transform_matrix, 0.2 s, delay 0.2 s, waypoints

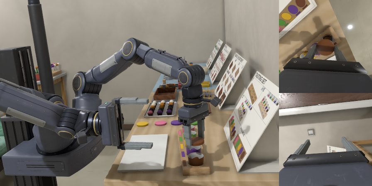R 459 -391 260, 100 -8 0, 0 0 -100, 110. L 568 -122 108, 0 0 -100, -57 -82 0, 60. Base. Camera 626 -1135 520, -22 95 -22, 97 21 -9
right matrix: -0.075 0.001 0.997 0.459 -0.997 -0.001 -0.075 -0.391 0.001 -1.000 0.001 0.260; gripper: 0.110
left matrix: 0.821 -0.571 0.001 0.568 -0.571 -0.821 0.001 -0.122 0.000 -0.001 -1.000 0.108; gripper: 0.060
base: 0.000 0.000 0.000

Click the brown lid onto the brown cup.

left matrix: 0.822 -0.570 0.002 0.567 -0.570 -0.822 0.001 -0.134 0.001 -0.002 -1.000 0.107; gripper: 0.051
